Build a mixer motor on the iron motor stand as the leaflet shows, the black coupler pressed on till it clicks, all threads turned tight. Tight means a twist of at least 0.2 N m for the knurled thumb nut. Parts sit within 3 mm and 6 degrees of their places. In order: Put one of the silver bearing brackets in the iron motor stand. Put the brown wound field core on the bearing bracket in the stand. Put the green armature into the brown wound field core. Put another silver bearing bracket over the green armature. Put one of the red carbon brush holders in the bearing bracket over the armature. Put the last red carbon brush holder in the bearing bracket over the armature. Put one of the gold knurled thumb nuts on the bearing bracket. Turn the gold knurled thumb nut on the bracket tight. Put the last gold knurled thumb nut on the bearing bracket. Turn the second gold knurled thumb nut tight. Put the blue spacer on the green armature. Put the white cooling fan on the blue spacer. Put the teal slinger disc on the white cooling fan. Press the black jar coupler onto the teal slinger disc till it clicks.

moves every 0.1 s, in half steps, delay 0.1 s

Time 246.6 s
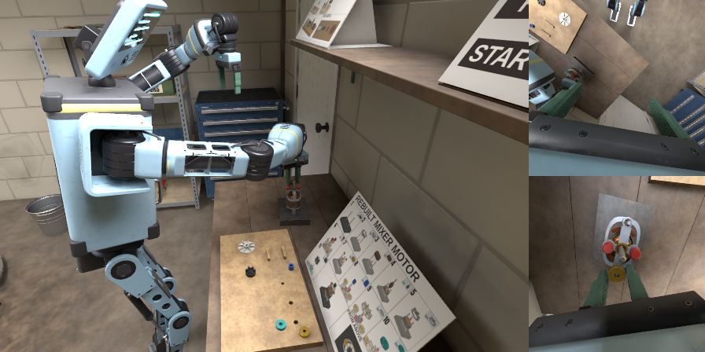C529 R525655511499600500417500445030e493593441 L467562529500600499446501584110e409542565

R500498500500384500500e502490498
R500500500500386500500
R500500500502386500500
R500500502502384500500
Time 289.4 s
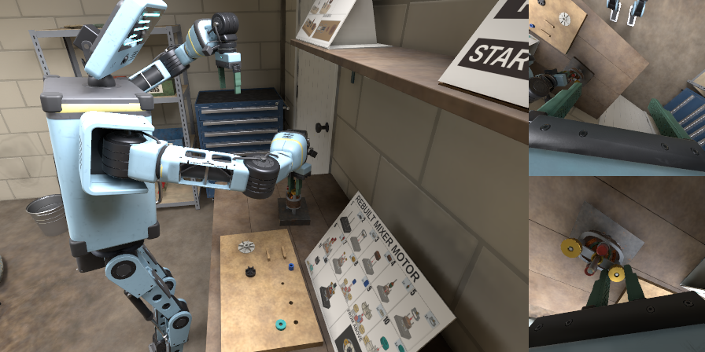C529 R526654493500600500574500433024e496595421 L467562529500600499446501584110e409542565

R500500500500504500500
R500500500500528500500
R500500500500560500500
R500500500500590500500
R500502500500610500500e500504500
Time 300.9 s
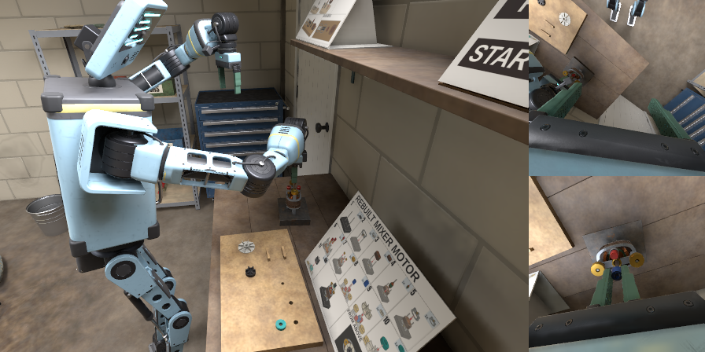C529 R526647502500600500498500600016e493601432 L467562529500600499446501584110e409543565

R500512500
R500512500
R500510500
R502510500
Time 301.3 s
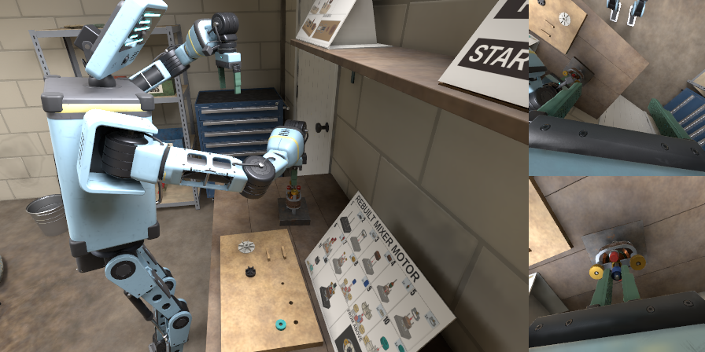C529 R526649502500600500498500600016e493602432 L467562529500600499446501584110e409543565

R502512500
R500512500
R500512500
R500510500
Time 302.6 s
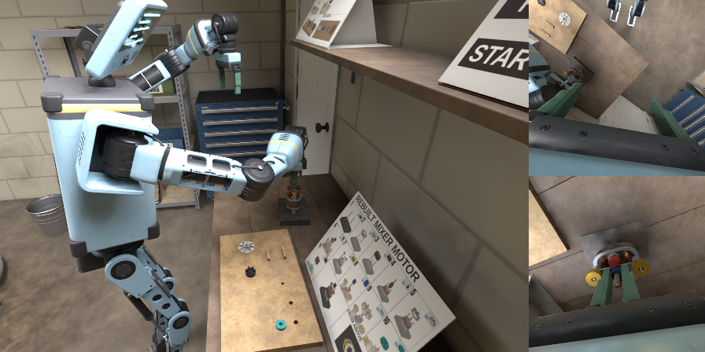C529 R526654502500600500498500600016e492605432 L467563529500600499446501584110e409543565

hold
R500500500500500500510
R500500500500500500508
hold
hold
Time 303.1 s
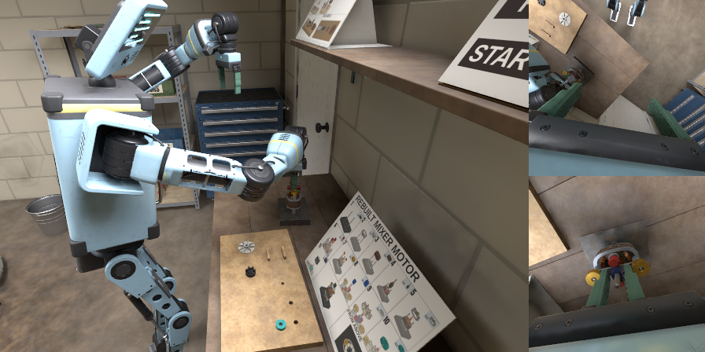C529 R526654502500600500498500600024e492605432 L467562529500600499446501584110e409543565

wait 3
R500486500
R500468500
R498448500
R495438495
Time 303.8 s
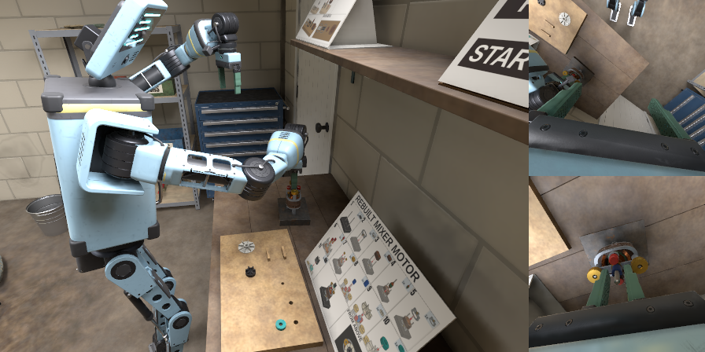C529 R526651502500600501498499600024e492603432 L467562529500600499446501584110e409543565

R481446477500502500500
R466466457500504500500e510494443
R445494430500506502500e511500411
R432512411500508502500e506498388
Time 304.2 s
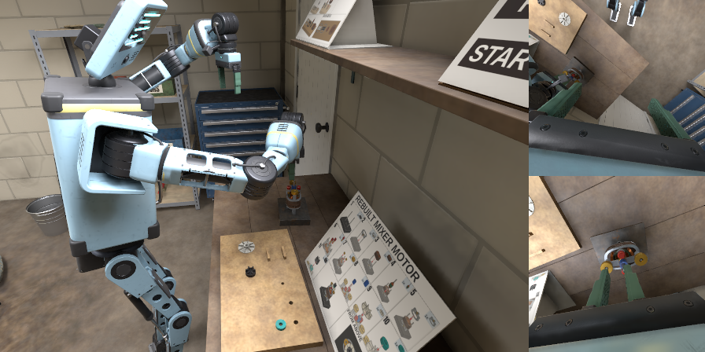C529 R522640497501600501499499600024e494600426 L467562529500600499446501584110e409543565

R423530402498508502500e497504382
R421538402498508502500e484510387
R419548403500508502500e475516391
R423552406500508502500e469512394
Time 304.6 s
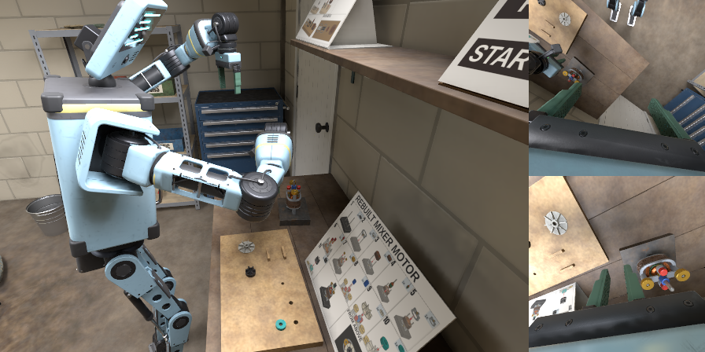C529 R504646475501600500506500600024e492602396 L467562529500600499446501584110e409542565

R425560406498508502500
R428560409500508502500
R435562420500508502500
R447560434500506502500
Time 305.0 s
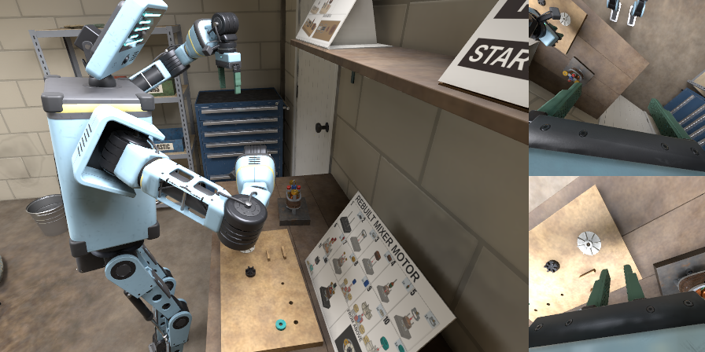C529 R490656457501600500511500599024e486603380 L467562529500600499446501584110e409543565

R464550454500504500500
R480538473
R490524486498502502500
R495514495
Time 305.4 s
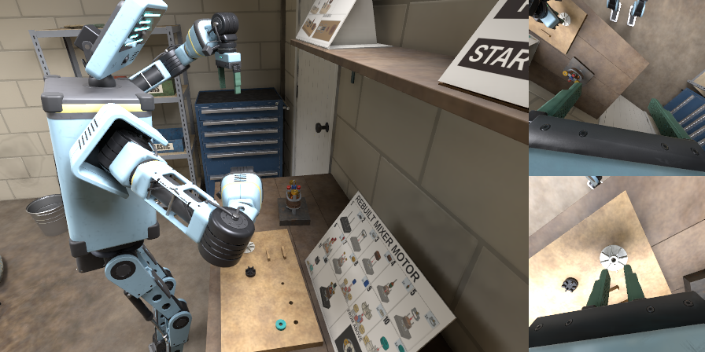C529 R482667447501600501515499599024e480603370 L467562529500600499446501584110e409543565

R498508500500500500500
hold
hold
hold
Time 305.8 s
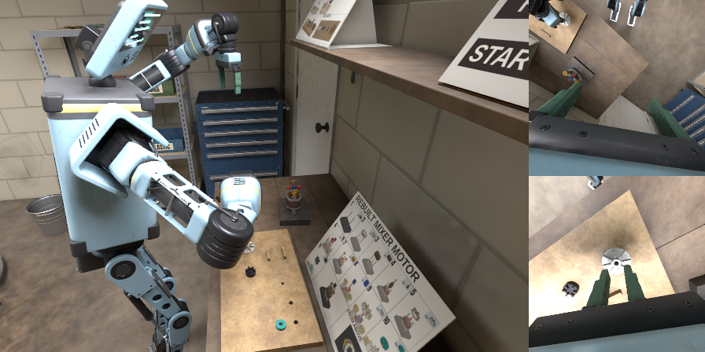C529 R481669446500600500515500599024e479603369 L467562529500600499446501584110e409543565

hold
R502510500500500500540
R500520500500500500540
R498524500500500500540
R500524498500500500529
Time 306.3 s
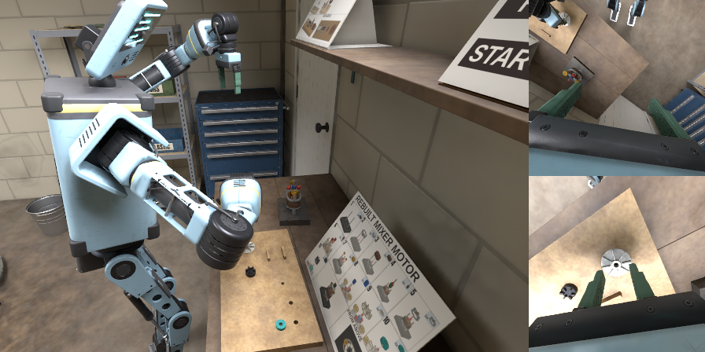C529 R481672446500600500515500599048e479604370 L467562529500600499446501584110e409543565

R500524498
R500526500
R500526500
R500522500500498500500
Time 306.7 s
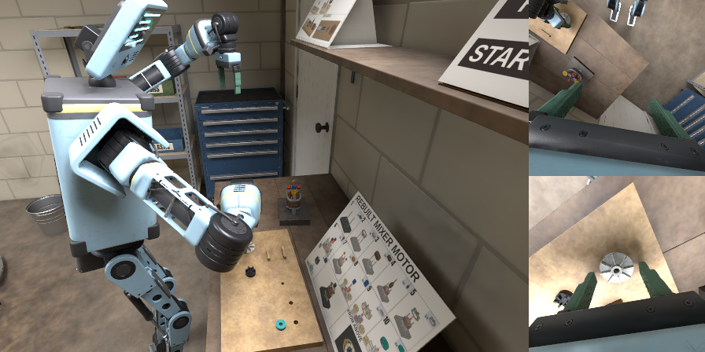C529 R481677446500600500515500599070e479606370 L467562529500600499446501584110e409543565

R500514500
hold
hold
hold
R500500500500500500474
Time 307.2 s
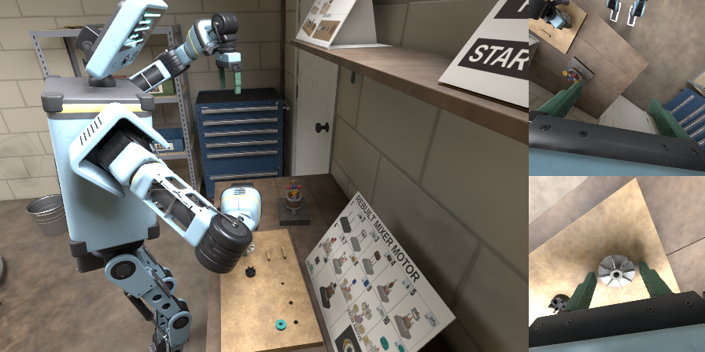C529 R481680446500600500514500599070e478607370 L467562529500600499446501584110e409543565

hold
hold
hold
hold
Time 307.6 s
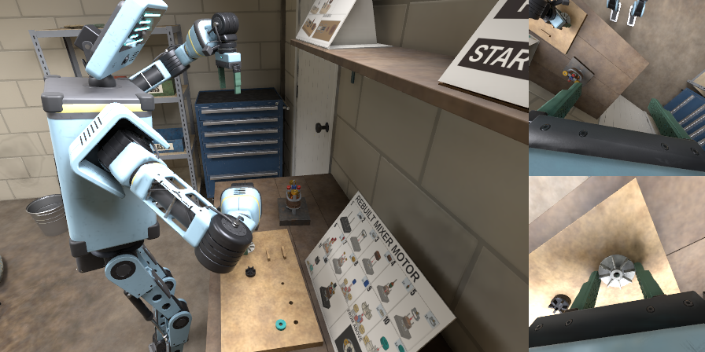C529 R481680446500600500514500599056e478607370 L467562529500600499446501584110e409543565

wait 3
R502490502
R505472507
R515450520
R533434539500498500500
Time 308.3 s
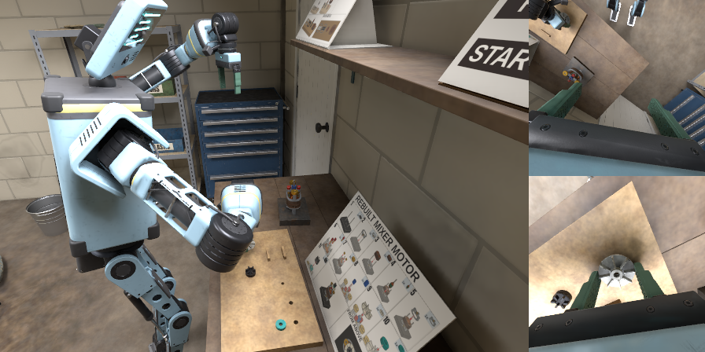C529 R483674448500600500514500599056e480606371 L467562529500600500446501584110e409543565

R546426559500494500500
R558426573500494500500
R565428582500494500500
R566432586500492500500
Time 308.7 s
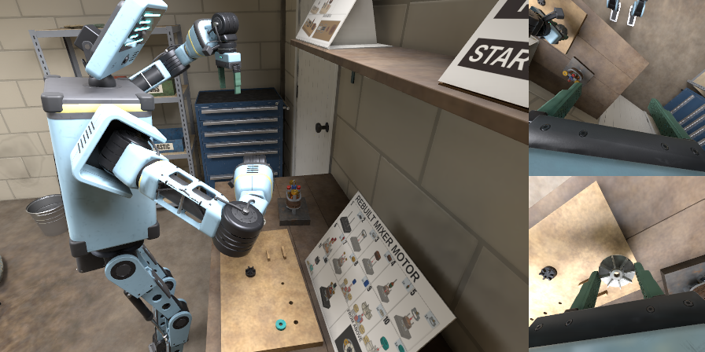C529 R495658463500600500510500599056e487606385 L467562529500600500446501584110e409543565

R568436589500492500500
R570442589500492500500
R572448591500492500500
R574452591500492498500e519466606
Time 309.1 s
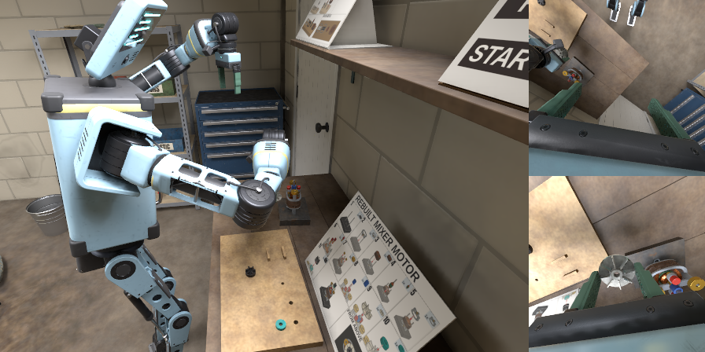C529 R510646482499600500504500600056e494604408 L467562529500600500446501584110e409543565

R570462587500494498500e514462601
R563474580502494498500
R550492562
R536502542501496496500
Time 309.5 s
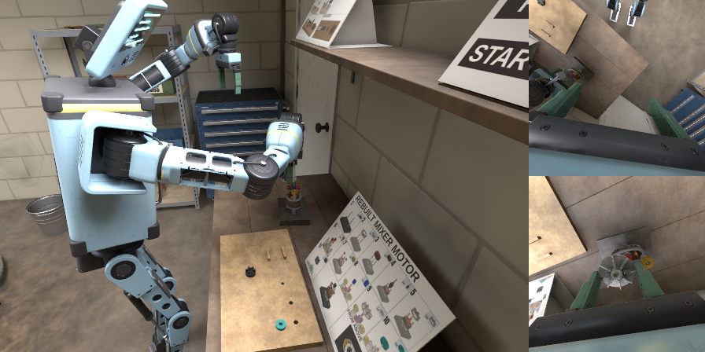C529 R522640498499600500499500600056e496598424 L467563529500600499445501584110e409543565

R521510521
R509512507
R504508503
hold
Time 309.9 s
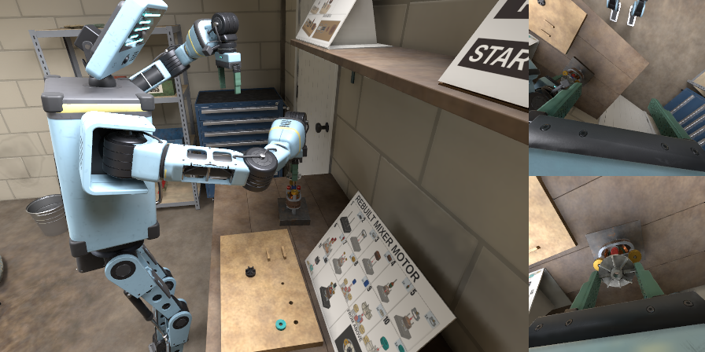C529 R526641502500600500498500600056e495596432 L467562529500600500446501584110e409543565

hold
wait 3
R500504498500498502500
R502508498500496502500
R502510498
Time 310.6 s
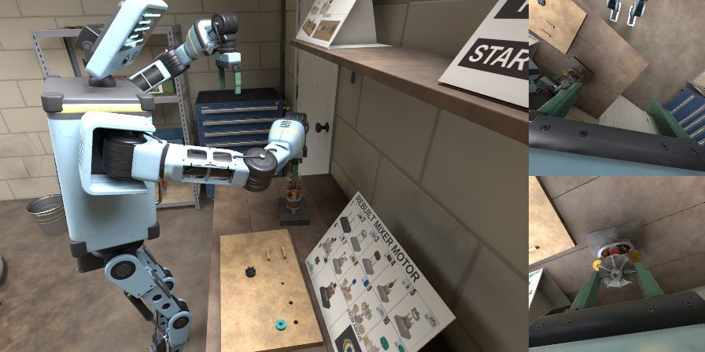C529 R526642502500600500497500600056e495597432 L467562529500600499446501584110e409543565

R500512500
R500512500
R500512500
R500510500
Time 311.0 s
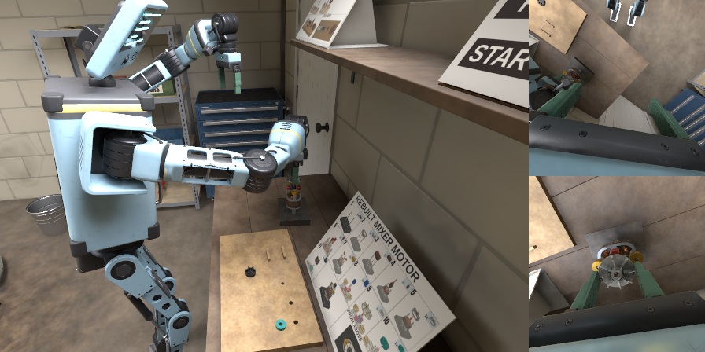C529 R526645502500600500496500600056e494598432 L467562529500600499446501584110e409543565

R500512500
R500512500
R500512500
R500512500
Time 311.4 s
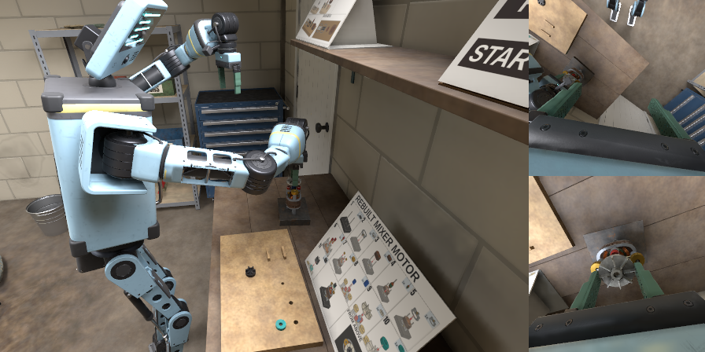C529 R526647502500600500496500600056e494599432 L467562529500600499446501584110e409543565

R500512500
R500512500
R500512500
R500512500
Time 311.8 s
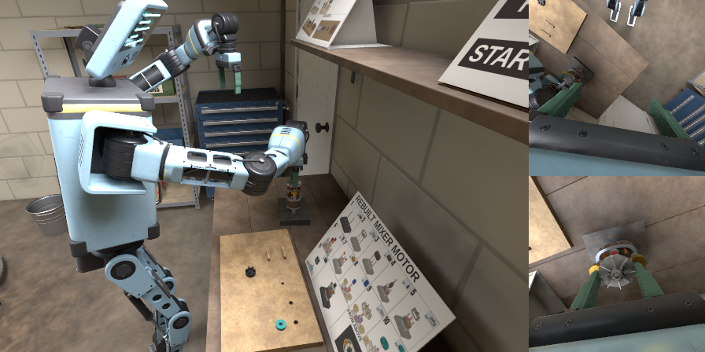C529 R526649502500600500496500600056e494600432 L467562529500600499446501584110e409543565

R500510500
R500508500
hold
hold
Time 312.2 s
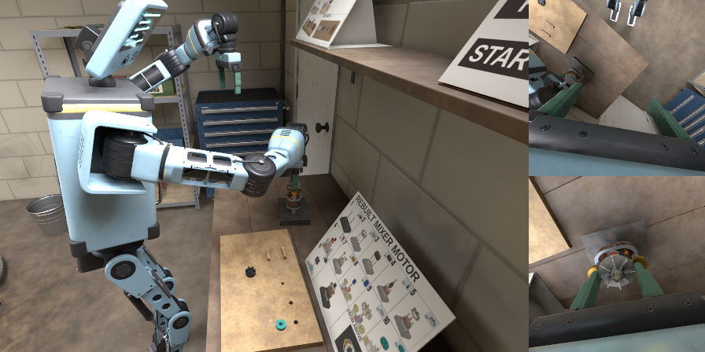C529 R526651502500600500496500600056e493601432 L467562529500600500446501584110e409543565

hold
R500500500
hold
hold
hold
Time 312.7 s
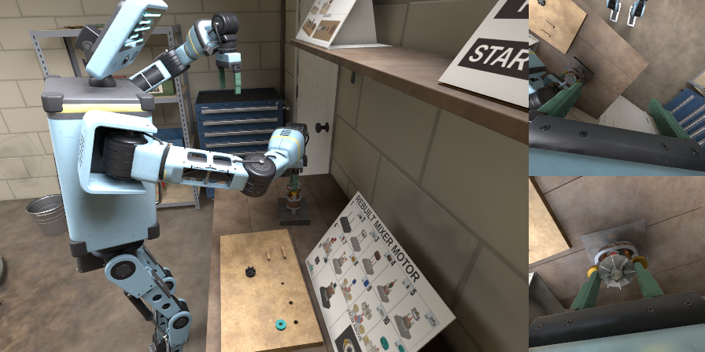C529 R526651502500600500496500600056e493601432 L467563529500600499446501584110e409543565

R500500500500500500510
R500500500500500500509
hold
hold
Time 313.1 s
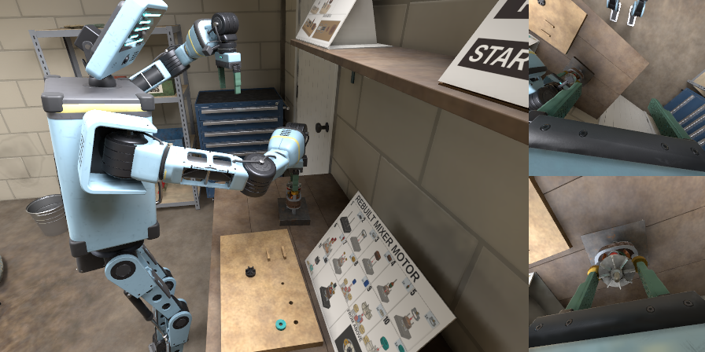C529 R526651502500600500496500600065e493601432 L467562529500600500446501584110e409543565

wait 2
R500494500
R500478500
R501460496
R497448490
R494452471
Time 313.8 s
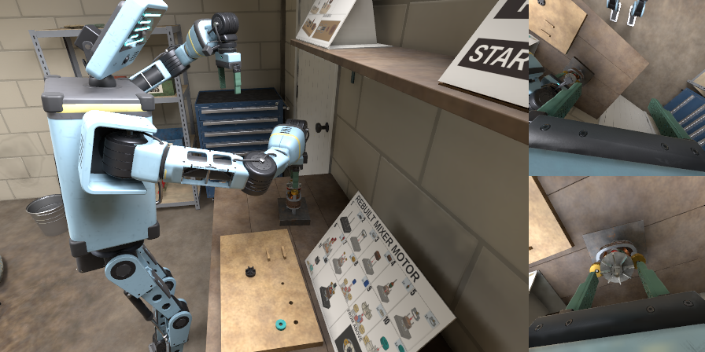C529 R526647502500600500496500600065e494599432 L467562529500600499446501584110e409543565

R492464440
R489480409
R484494387
R481506376
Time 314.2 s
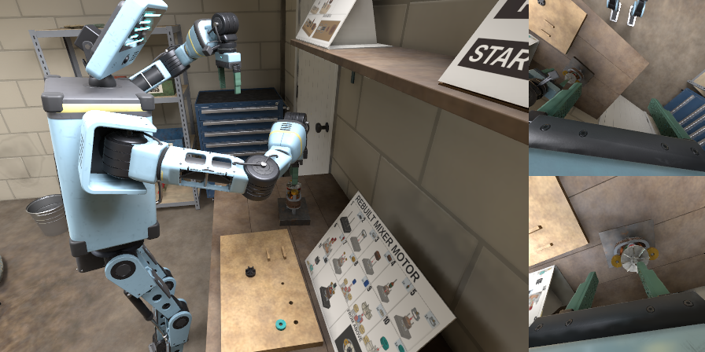C529 R524639490500600500496500600065e496598419 L467562529500600499446501584110e409543565

R480512374e482498370
R480518374
R482522374
R482526374
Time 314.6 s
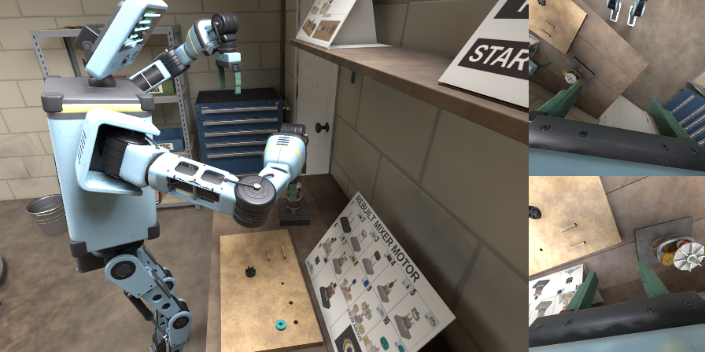C529 R520641460500600500496500600065e490598385 L467562529500600499446501584110e409543565

R481528376
R483530376
R481530378
R483530378
